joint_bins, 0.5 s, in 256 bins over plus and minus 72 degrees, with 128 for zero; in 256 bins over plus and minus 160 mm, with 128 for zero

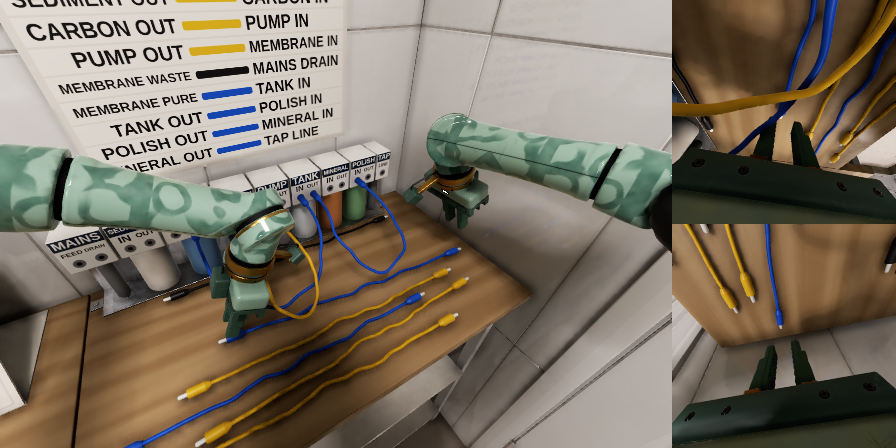R joints 105 32 -97 69 107 -110 137, 663 -301 111, 16 -35 -92, 89 45 -1, 21. L joints 117 16 -122 94 -109 102 -31, 488 145 55, -13 37 -92, -94 -34 0, 21. Torso joints 225. Base. Head -5 39. Camera 202 -7 489, 77 -6 -63, -8 -100 0

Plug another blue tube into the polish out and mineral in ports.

121 125 126 121 124 134 135 49 128 127 128 125 130 127 128 50 128 128 128 128 128 128
